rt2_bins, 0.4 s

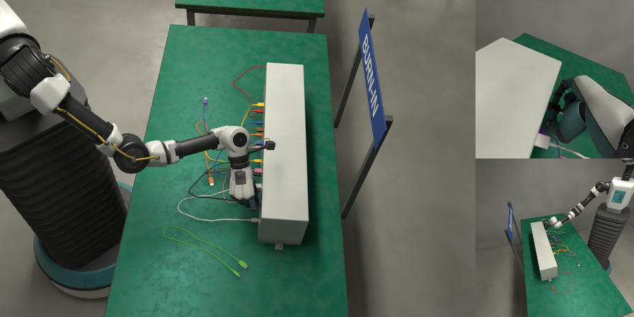R 385 -634 110, 20 -26 -94, -71 -70 5, 4, tips 20 33 106, 22 60 108, 7 45 63, -10 43 56, -22 42 51. Base. Camera -131 -1110 1344, 39 43 -82, 77 -64 3

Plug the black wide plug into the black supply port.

0 128 128 129 131 133 125 255 128 128 128 128 128 128 128 128 128 128 128 128 128 128 128 128 128 128
